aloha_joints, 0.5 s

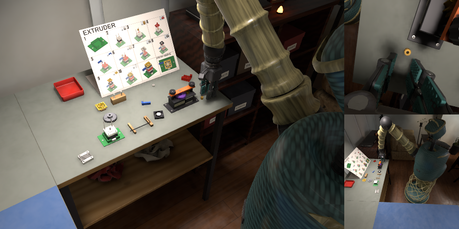R joints 141 13 -54 126 52 -30 32, 392 -640 28, 0 -2 -100, 76 -65 1, 30. Torso joints 557. Base. Camera 293 447 895, 17 -71 -68, -97 -26 2
[2.465, 0.231, -0.936, 2.190, 0.907, -0.515, 0.561, 0.27, 0.557, 0.000, 0.000, 0.000]

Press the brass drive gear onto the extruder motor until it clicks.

[2.456, 0.228, -0.905, 2.194, 0.924, -0.497, 0.570, 0.27, 0.557, 0.000, 0.000, 0.000]
